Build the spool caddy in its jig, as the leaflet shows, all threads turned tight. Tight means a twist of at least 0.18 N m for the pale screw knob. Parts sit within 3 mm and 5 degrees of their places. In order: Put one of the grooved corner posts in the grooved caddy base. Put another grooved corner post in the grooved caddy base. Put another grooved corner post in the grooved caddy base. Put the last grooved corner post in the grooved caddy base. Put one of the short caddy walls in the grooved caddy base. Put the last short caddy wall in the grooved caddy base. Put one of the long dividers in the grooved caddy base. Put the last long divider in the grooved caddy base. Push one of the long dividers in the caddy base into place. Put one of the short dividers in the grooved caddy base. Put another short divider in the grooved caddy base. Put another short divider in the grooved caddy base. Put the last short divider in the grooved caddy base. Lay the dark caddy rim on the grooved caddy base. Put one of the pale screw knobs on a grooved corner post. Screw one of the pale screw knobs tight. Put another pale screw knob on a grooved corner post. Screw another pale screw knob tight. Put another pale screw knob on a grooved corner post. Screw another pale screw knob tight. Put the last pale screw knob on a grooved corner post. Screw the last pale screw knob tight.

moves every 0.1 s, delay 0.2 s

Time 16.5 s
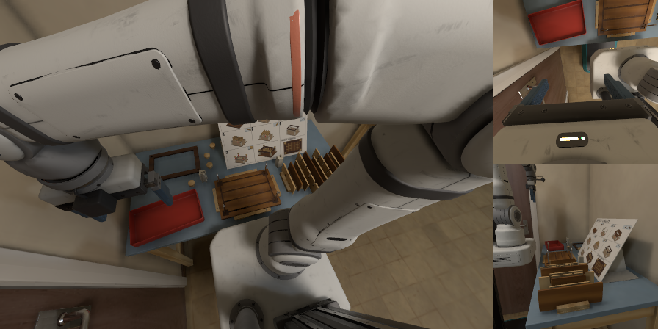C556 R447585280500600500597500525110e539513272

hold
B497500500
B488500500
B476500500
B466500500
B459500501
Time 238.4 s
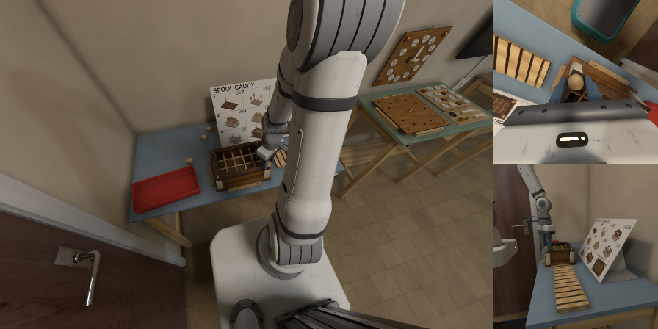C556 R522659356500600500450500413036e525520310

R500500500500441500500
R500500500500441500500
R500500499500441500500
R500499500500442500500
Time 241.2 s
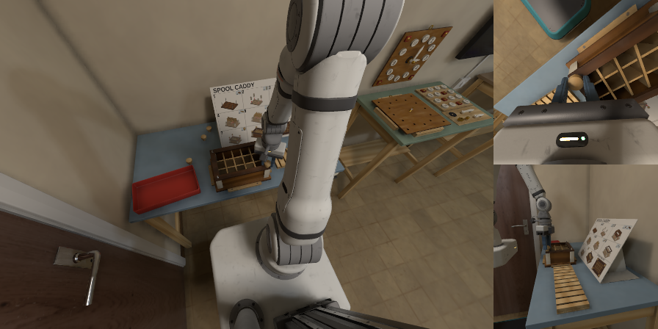C556 R522659356500600499411501545029e525520310

R500499500500560500500
R500499500500559500500
R500499500500559500500
R500499500500560500500
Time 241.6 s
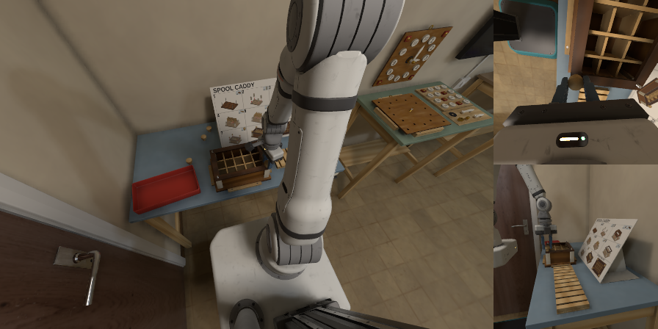C556 R522659356500600499473501596029e525520310

R500499500500560500500
R500499500500560500500
R500499500500559499500
R500499500500559499500
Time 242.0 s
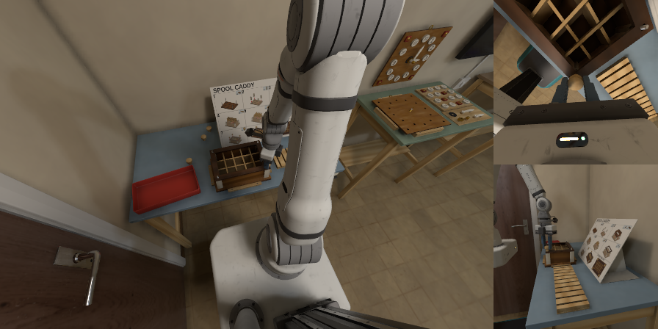C556 R522659356500600499562501579029e525520310

R500499500500559500500
R500499500501560500500
R500499500500560500500
R500499500500560500500
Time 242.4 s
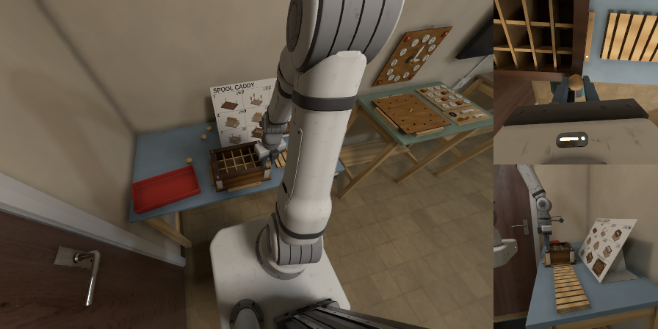C556 R522659356500600500598500519029e525520310

R500499500500559500500
R500499500501559500500
R500499500500560500500
R500499500500560500500
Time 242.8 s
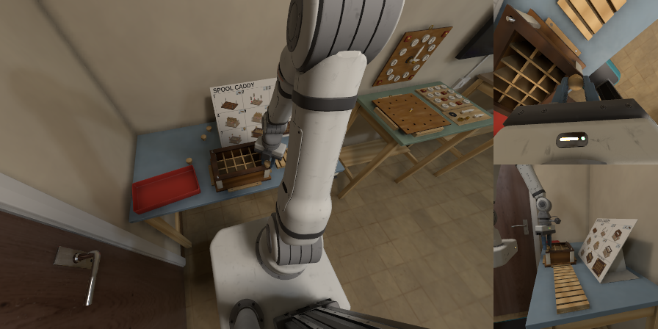C556 R522659356500600500580500440029e525520310

R500499500500560500500
R500499500500559500500
R500499500501559500500
R500499500501559500500
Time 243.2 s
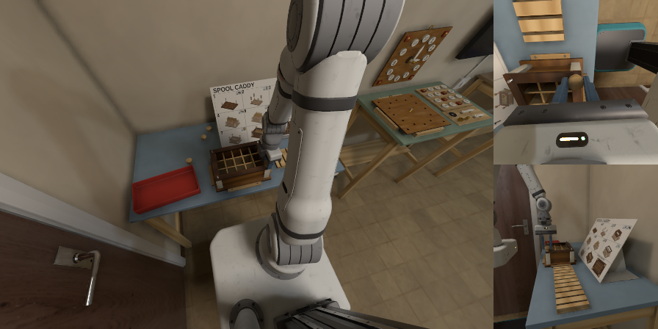C556 R522659356500600499500499400029e525520310

R500499500500560500500
R500499500500560500500
R500499500500560500500
R500499500500556500500
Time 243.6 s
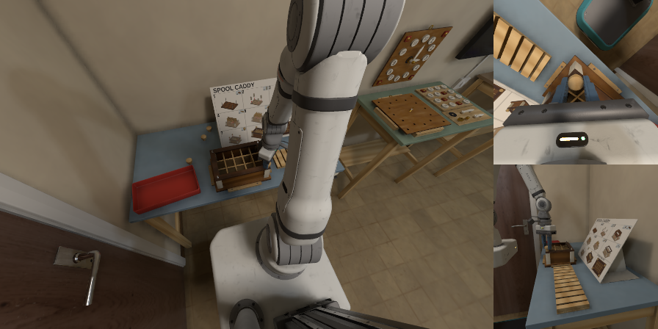C556 R522659356500600500433500426029e525520310

R500499500500536500500
R500499500500515500500
hold
hold
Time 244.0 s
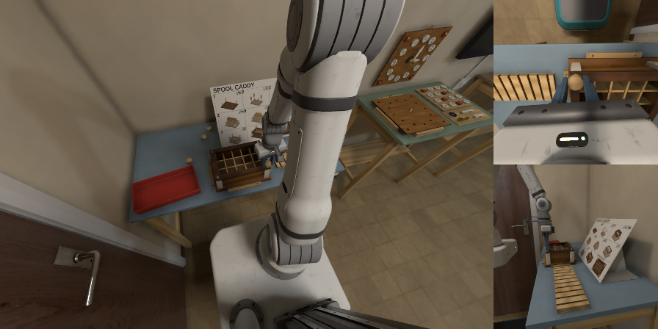C556 R522659356500600500405500470029e525520310

R500499500500498500510
R500499500500493500507
R500499500500475500500
R500500500500455500500
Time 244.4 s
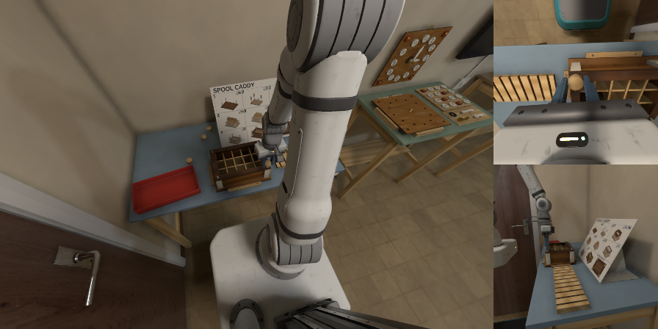C556 R522659356500600500406500466038e525520310

R500500500500444500500
R500500500500441500500
R500500500500441500500
R500500500500441500500
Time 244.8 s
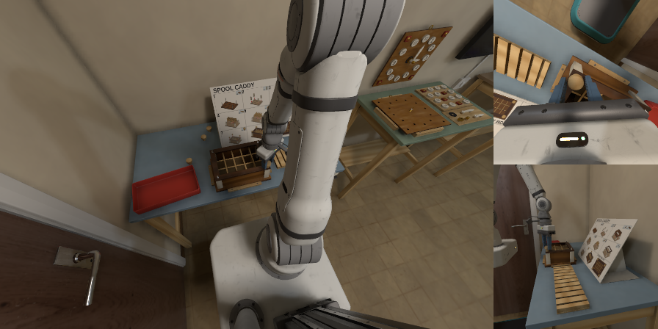C556 R522659356500600500449500414036e525520310

R500500500500441500500
R500499499500441500500
R500499499500441500500
R500500500500441500500
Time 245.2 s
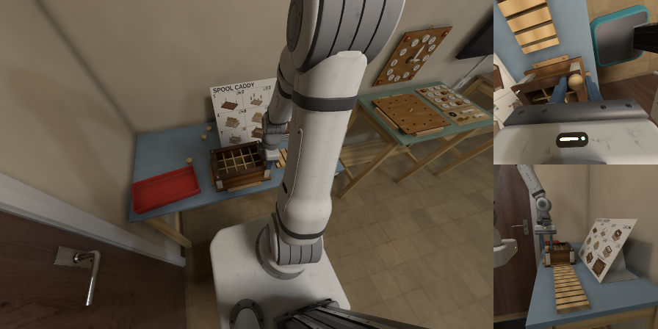C556 R522659356500600500529500404036e525520310

R500500500500441500500
R500500500500442500500
R500500500500442500500
R500500500500441500500
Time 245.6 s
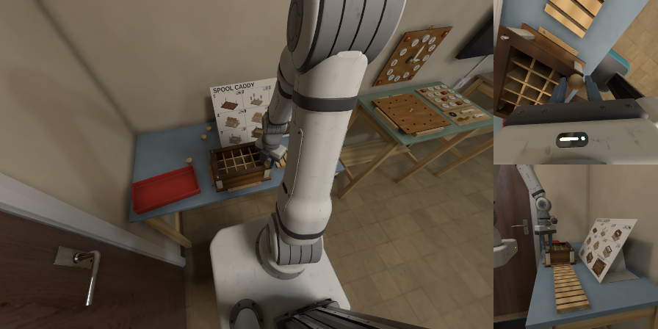C556 R522659356500600500594500465036e525520310

R500500500500441500500
R500499500500441500500
R500500500500441500500
R500500500500441500500
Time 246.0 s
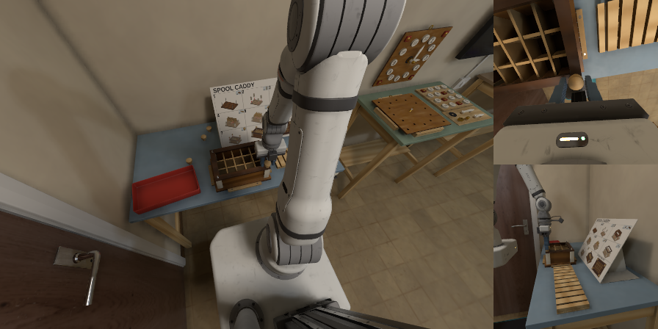C556 R522659356500600500594500535036e525520310

R501500500500441499500
R501499500500441499500
R500500500500441500500
R500500500500441500500
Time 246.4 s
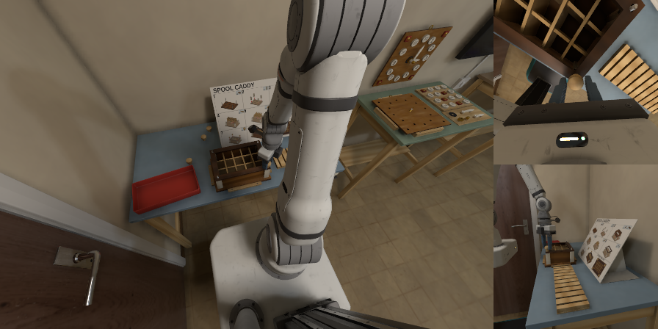C556 R522659356500600500528500596036e525520310

R500500500500441500500
R500499500500442500500
R500500500500442500500
R500500500500441500500
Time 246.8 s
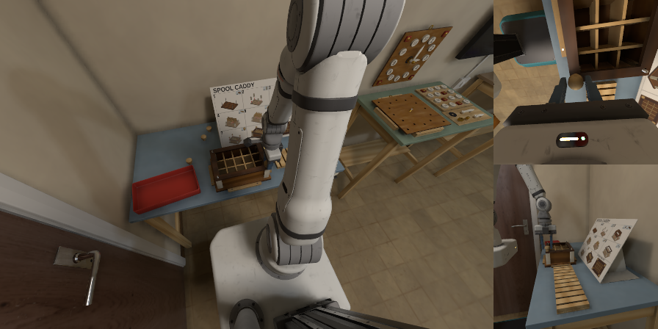C556 R522659356500600500449500586036e525520310

R500500499500441500500
R500500500500445500486
R500500500500462500500
R500500500500485500500
